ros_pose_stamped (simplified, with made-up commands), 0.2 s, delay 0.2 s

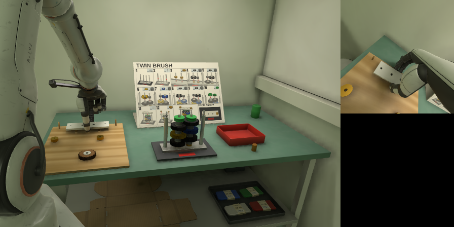R 470 490 34, 0 0 -100, 54 84 0, 51, tips 21 31 176, 34 103 178, 9 104 177, -14 57 90, -30 56 81. Base. Camera 8 -399 459, 69 63 -36, 69 -72 5
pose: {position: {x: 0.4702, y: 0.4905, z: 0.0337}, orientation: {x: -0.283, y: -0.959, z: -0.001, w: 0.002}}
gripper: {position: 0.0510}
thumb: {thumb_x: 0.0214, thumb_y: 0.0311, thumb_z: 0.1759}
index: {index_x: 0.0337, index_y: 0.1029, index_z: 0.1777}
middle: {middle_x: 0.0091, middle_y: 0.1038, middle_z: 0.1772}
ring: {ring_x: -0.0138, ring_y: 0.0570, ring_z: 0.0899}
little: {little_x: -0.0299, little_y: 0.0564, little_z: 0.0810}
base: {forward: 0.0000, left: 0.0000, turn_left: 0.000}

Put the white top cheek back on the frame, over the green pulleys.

pose: {position: {x: 0.4769, y: 0.4763, z: 0.0648}, orientation: {x: -0.283, y: -0.959, z: -0.001, w: 0.002}}
gripper: {position: 0.0357}
thumb: {thumb_x: 0.0225, thumb_y: 0.0490, thumb_z: 0.1729}
index: {index_x: 0.0327, index_y: 0.0920, index_z: 0.1757}
middle: {middle_x: 0.0082, middle_y: 0.0938, middle_z: 0.1753}
ring: {ring_x: -0.0138, ring_y: 0.0575, ring_z: 0.0846}
little: {little_x: -0.0293, little_y: 0.0576, little_z: 0.0767}
base: {forward: 0.0001, left: 0.0001, turn_left: 0.000}
